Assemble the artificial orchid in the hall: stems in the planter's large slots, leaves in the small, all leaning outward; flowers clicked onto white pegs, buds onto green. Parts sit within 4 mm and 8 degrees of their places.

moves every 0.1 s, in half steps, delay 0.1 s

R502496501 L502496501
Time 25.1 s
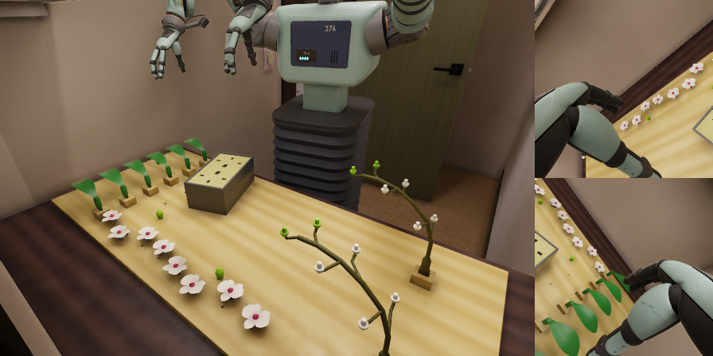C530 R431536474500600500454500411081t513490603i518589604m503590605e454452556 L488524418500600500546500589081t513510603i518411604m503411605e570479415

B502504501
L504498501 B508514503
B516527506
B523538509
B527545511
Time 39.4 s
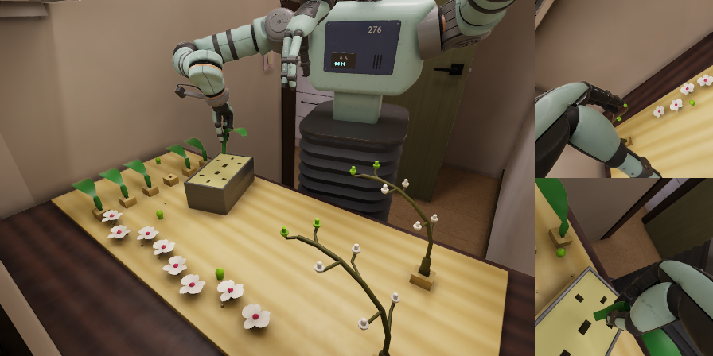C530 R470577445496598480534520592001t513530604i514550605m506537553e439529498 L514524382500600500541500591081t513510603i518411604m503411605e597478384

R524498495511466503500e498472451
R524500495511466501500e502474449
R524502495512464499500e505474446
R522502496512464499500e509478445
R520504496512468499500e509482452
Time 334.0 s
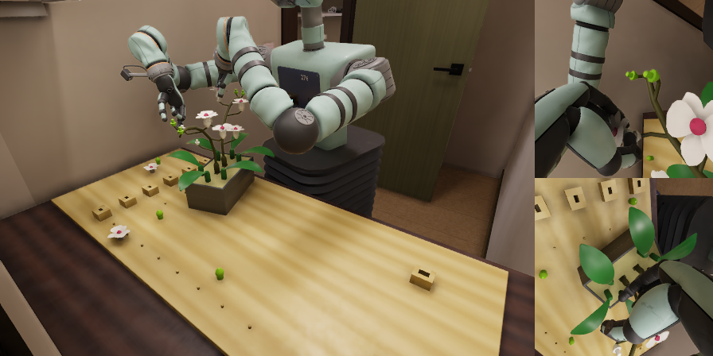C530 R439559431510555417550569552017t513519605i512561605m506536562e423549518 L466552464463593501512506401003t515474591i515454592m506463556e515551390

L500496500510498478500
L500496500512498478500
L499496498511500480500
L500500500507500488500
hold
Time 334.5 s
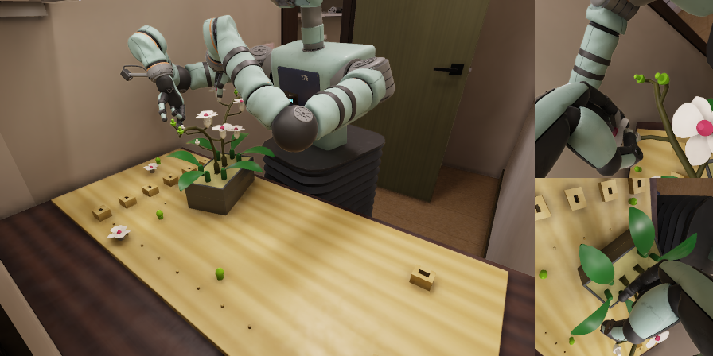C530 R439559431510555417550569552017t513519605i512561605m506536562e423549518 L465552464479597509514512402003t515474591i515454592m506463556e515550390

L502500501
hold
hold
hold
L504500501
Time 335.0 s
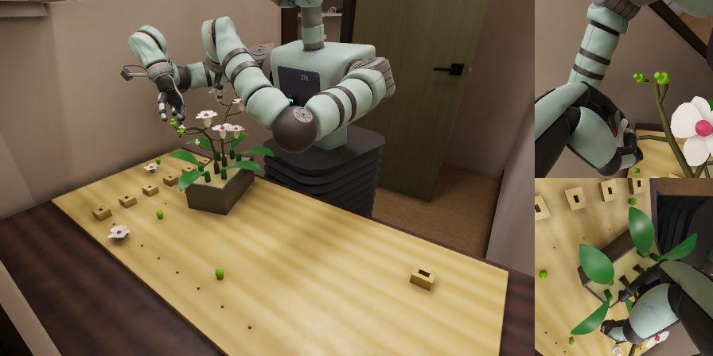C530 R439559431510555417550569552017t513519605i512561605m506536562e423549518 L465552464480597510514513402003t515475591i515453592m506463556e515551391

L504502501
hold
L502500499t501498499i501503498
Lt500499500i500501500
Lt500501500i500499500
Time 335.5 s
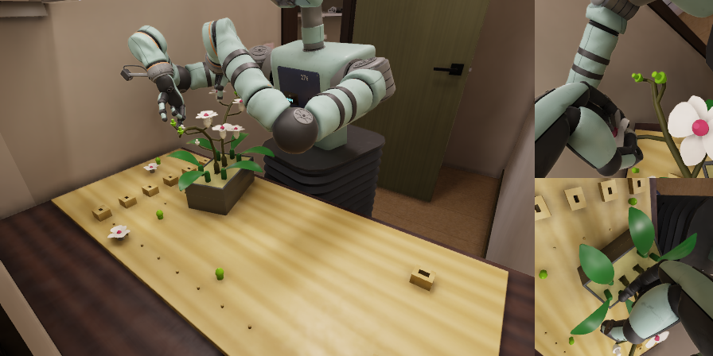C530 R439559431510555417550569552017t513519605i512561605m506536562e423549518 L466553464480597510514513402004t515475591i516453592m506463556e515551390

Lt500502500
Lt500502500i500498500
Lt500503500i500497500
Lt500505500i499493500m500500501
Lt500502499i499492499m500501503
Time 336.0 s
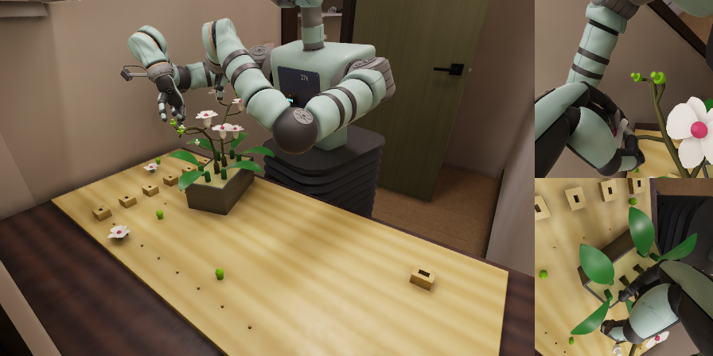C530 R439559431510555417550569552017t513519605i512561605m506536562e423549518 L466553464480597510514513402008t514478591i515450592m506463556e515551390

Lt500499499i499495499m500500505
Lt500497500
Lt499501500i499496500
L498496499t500503500m499500502
L493496498i500496500
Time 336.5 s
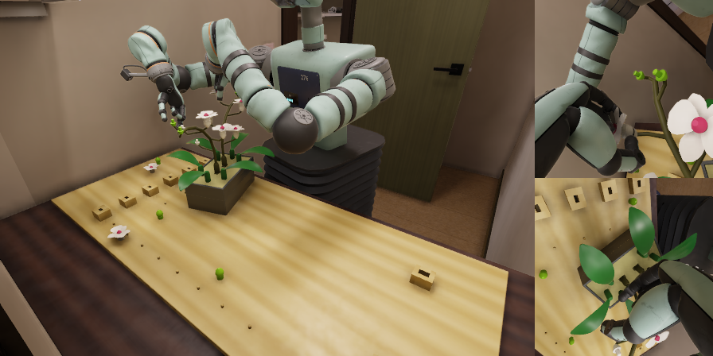C530 R439559431510555417550569552017t513519605i512561605m506536562e423549518 L465553464480597510514513402013t514479591i514442592m506463561e515551390

L496496499i500499500
hold
hold
Lt500497500i500503500
Lt500495500i500505500
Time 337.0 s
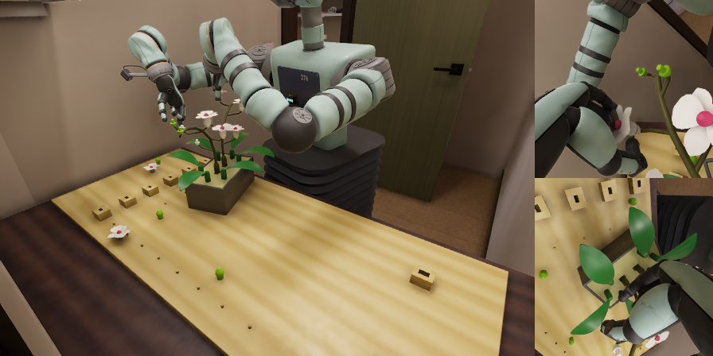C530 R439559431510555417550569552017t513519605i512561605m506536562e423549518 L464553463480598510514513402016t514481590i514440592m505464562e515551391

hold
Li501505500
Lt500498500i501505500
Li501505500
Lt500498500i500500499
